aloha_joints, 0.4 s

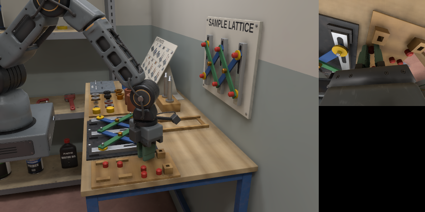R joints 28 40 104 0 37 -51, 462 -216 22, 0 0 -100, 38 -92 0, 15. Torso joints 476. Base. Camera 298 -921 440, 26 90 -34, 96 -28 0
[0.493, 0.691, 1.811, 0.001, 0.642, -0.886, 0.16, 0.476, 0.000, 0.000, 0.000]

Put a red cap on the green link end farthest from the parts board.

[0.463, 0.594, 1.842, 0.000, 0.708, -0.854, 0.00, 0.476, 0.000, 0.000, 0.000]
